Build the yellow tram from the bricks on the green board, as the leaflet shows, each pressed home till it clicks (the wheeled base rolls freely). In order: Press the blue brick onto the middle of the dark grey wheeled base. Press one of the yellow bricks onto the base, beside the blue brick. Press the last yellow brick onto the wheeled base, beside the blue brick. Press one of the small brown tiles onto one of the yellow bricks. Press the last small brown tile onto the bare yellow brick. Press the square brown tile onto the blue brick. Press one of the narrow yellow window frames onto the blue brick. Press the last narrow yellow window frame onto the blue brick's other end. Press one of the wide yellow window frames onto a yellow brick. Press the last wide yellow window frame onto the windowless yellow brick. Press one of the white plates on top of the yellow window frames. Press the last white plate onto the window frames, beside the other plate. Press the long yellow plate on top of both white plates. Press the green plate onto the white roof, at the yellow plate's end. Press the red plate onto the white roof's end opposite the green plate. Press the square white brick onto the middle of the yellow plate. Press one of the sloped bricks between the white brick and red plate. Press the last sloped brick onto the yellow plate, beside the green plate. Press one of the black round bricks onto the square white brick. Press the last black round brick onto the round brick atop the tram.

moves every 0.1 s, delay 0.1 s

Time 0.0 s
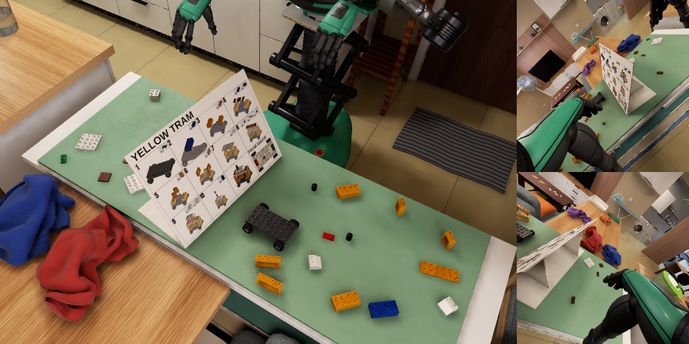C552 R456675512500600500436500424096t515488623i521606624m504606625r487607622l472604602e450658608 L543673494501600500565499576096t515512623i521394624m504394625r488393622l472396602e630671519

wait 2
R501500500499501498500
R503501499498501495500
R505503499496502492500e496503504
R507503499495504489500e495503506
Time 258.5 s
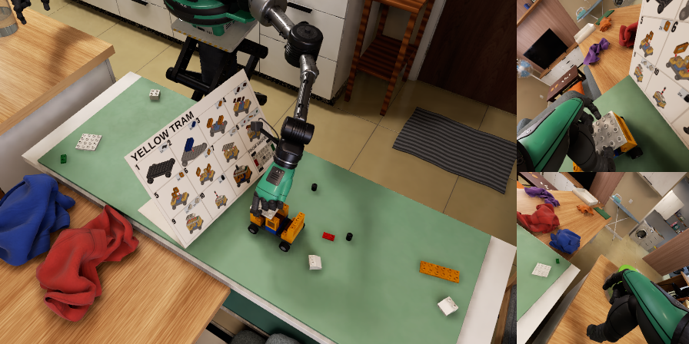C552 R333669535500600500449500414047t515504624i515589625m506543574r490540566l479539559e324671622 L503726405502600505554495584036t515488613i516419612m506454563r489457556l478458551e529675505

L500501500
hold
L500501500
hold
hold
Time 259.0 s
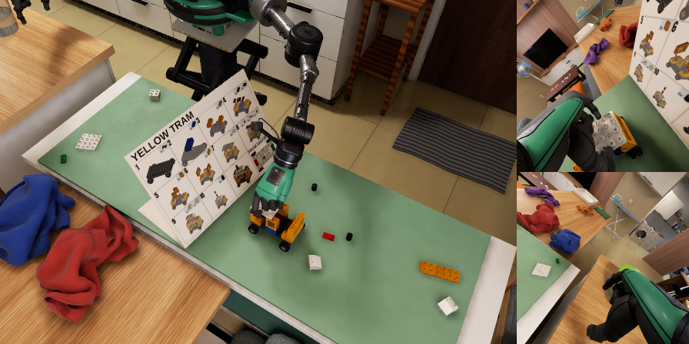C552 R333669535500600500449500414047t515504624i515589625m506543574r490540566l479539559e324671622 L503726405502600505554495584036t515488613i516419612m506454563r489457556l478458551e529675504

hold
L500500500t500491498i500509499
Lt500497500i500503500
Lt500500501i500500501
Lt500502503i500498503
Lt500502504i500497504
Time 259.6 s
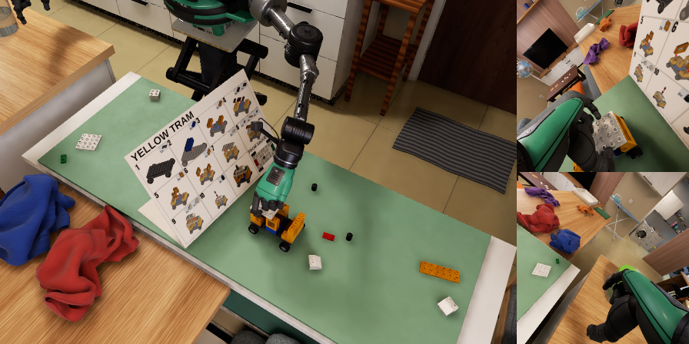C552 R333669535500600500449500414047t515504624i515589625m506543574r490540566l479539559e324671622 L503726405502600505554495584039t515490616i515417615m506454563r489457556l478458551e529675504

hold
L501500500
L500496500t500500501
L500494500t500498498i500502500m500502511r501503510l501503508
L500495500499500500500t500494497i500506499m500502510r501502508l501503507
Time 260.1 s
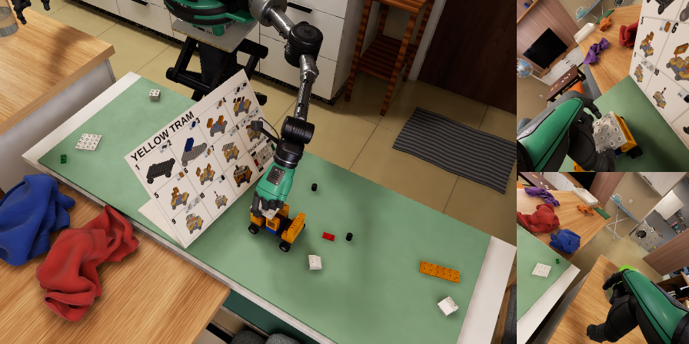C552 R333669535500600500449500414047t515504624i515589625m506543574r490540566l479539559e324671622 L503724405502600505554495584039t515490617i515416616m506455565r490458558l478459552e529675504

L501498500498500499500t500493497i500507499m500501506r500501505l501502504
L501500500497500498500t500501497i500500497m500500504r500500503l500500503
L500500500497500498500t501498492i501503492m500500502
L500500501498500498500t501493492i501507492
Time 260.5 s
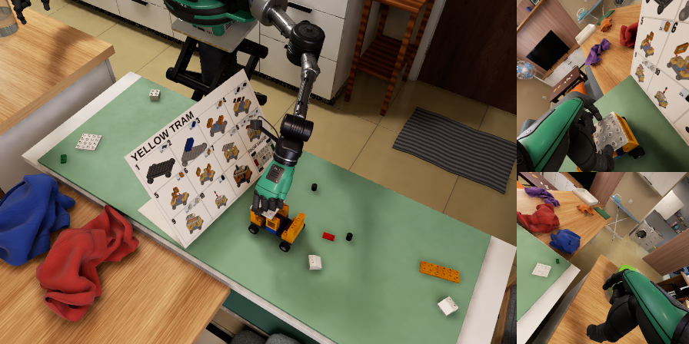C552 R333669535500600500449500414047t515504624i515589625m506543574r490540566l479539559e324671622 L503724405504600501554497584032t515486612i516421613m506457574r490460565l478461559e531675506

L501500501498501498500t501491494i501509495
L501500500498501498500t501493498i500504499
L501500500497500498500t500497499i500502499m500500499r500500499l501500499
L500500500497500498500t500502500i500502500m500500501r499500500l501500500
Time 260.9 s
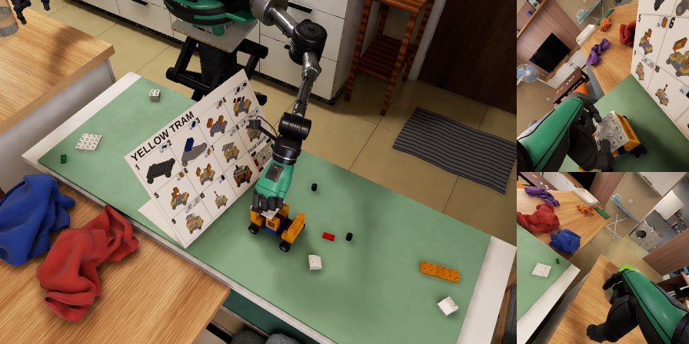C552 R333669535500600500449500414047t515504624i515589625m506543574r490540566l479539559e324671622 L504724404507600498554498584019t516477606i517429608m506457574r490460566l479461560e532674507

L500501501498500498500t501500500
L500503501t501499500i500500501m500500501
L501504500t500496499i500503499m500500499r500500499l500500499
L501506500499500500500t500499500i500501500m500500499r501500500l500501500
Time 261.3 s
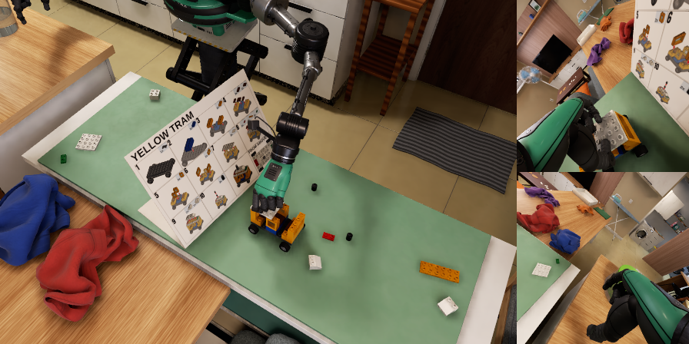C552 R333669535500600500449500414047t515504624i515589625m506543574r490540566l479539559e324671622 L504725405509600496554498584018t517476606i517431608m506457574r489460566l479461559e533675507

L500507500t500498500i501503499l500501500
L500507500499500501500t500500501i500499500l500500501
L500510500499500501500m500500501
L500513500499500501500i499498501
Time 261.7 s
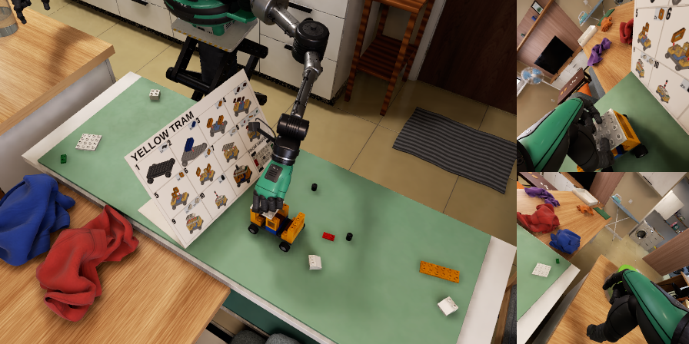C552 R333669536500600500449500414047t515504624i515589625m506543574r490540566l479539559e324671622 L504727405508599494554501584016t516475605i517432607m506457574r490460566l479461560e534675508

L500516499499500500500
L500518499499500500500t501501502
L500521499i499499502
L500521497506500497500
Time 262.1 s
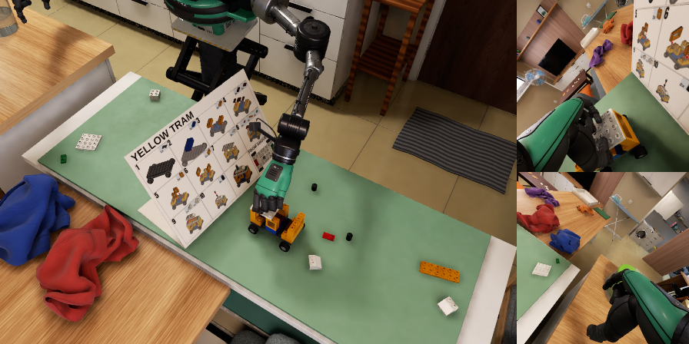C552 R333669536500600500449500414047t515504624i515589625m506543574r490540566l479539559e324671622 L504727405507599491554504584015t515473603i517431607m506457575r490460566l479461560e535675509

L500520497510501494500t503503504
L500520498508501495500t503503504
Lt503503504i499498504
L502516500502500499500t503502504i499496505
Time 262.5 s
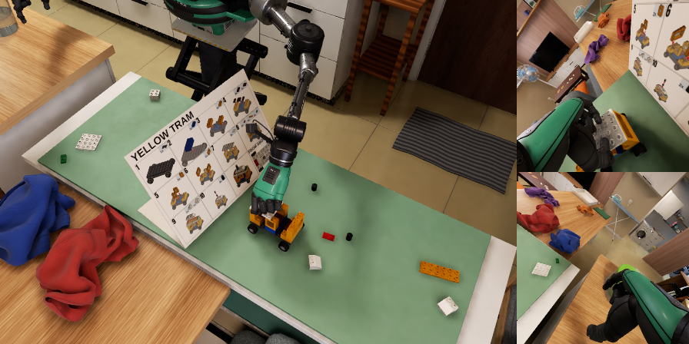C552 R333669536501600500449500414047t515504624i515589625m506543574r490540566l479539559e324671622 L503727405511599498554495584015t516475605i518433605m506457575r490460566l479461560e530676505

L503512500500500500500
L503508499499500501500i498495505
L502505500498500501500i499495504
L501505500499500501500t504503503i499494503
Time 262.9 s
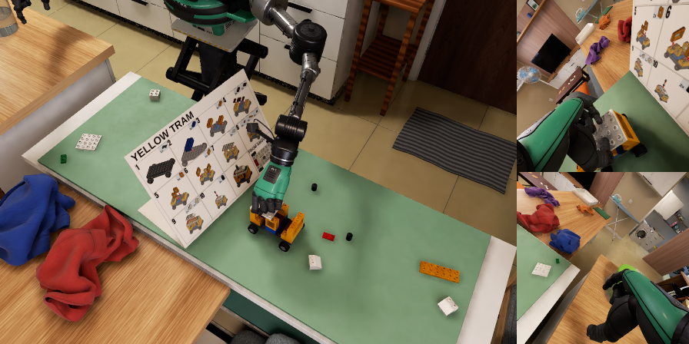C552 R333669536500600500449500414047t515504624i515589625m506543574r490540566l479539559e324671622 L504727405509599495555499584015t517474607i517432608m506457575r490460566l479461560e533675507

L501506500
Lt503504502
hold
hold
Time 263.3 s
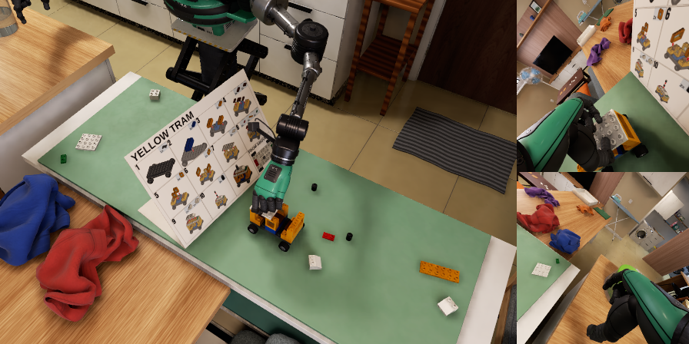C552 R333669536500600500449500414047t515504624i515589625m506543574r490540566l479539559e324671622 L504727405509599495555499584016t518474607i517431609m506457575r490460566l479461560e533675507

Lt502504501
Li499497501
L501506500t502505501i499496501
L500502500i499496501
L500498500i499496501
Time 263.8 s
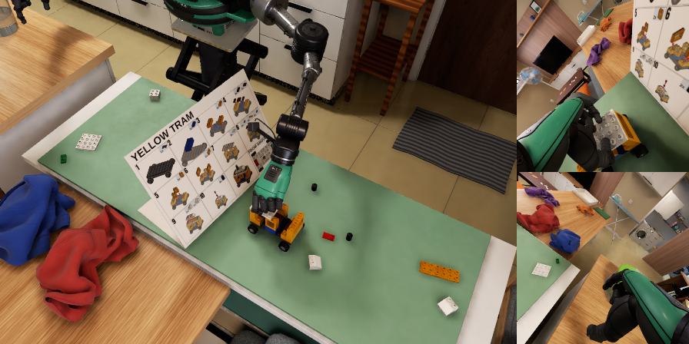C552 R333669536500600500449500414047t515504624i515589625m506543574r490540566l479539559e324671622 L504727405509599495555499584018t518476607i517430608m506457575r490460566l479461560e533675507

L500494499
L500490500t499500499i499500499
L497484502t498497498i500503498
L492478505500499500500t497501498i500499498
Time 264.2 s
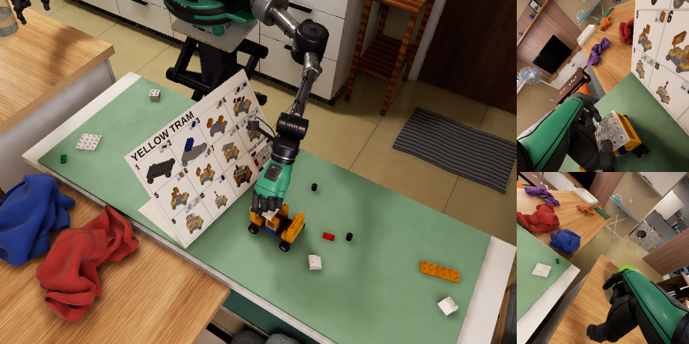C552 R333669535500600500449500414047t515504624i515589625m506543574r490540566l479539559e324671622 L504724404509599496555499584022t519479608i516427609m506457575r490460566l479461560e533674507

L482471510500498500500t497507501i499493500
L474467515500498500500t497513509i498487509
L467465518500498501500t499515515i499485516
L464464520501498501500t500510514
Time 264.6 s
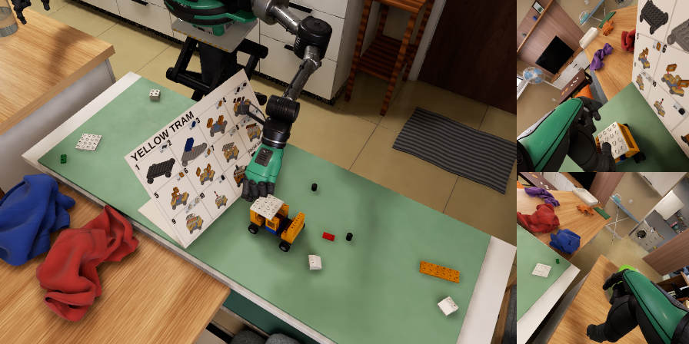C552 R333669535500600500449500414047t515504624i515589625m506543574r490540566l479539559e324671622 L495711409509599495553499585034t515487612i515418614m506457575r490460566l479461560e535671509

L464464520501497501500t500505508e497490497
L464464520501497500500
L463464520501498500500t500501501
L462465521501498501500
